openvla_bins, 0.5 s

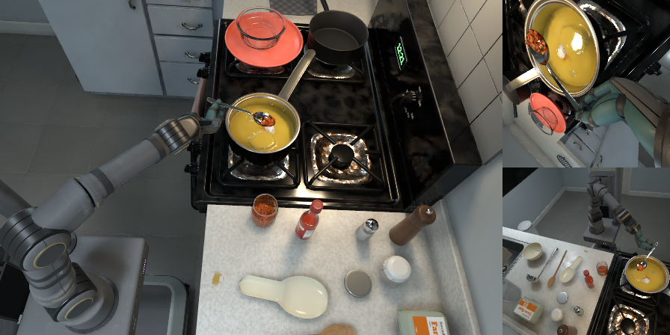R -84 -164 942, 31 -84 45, 13 51 85, 0, tips 13 34 104, 20 46 106, 6 45 105. Camera 1833, 5 -49 -87

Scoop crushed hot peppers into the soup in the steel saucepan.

136 111 119 177 91 167 0 128 128 128 128 128 128 128 128 128
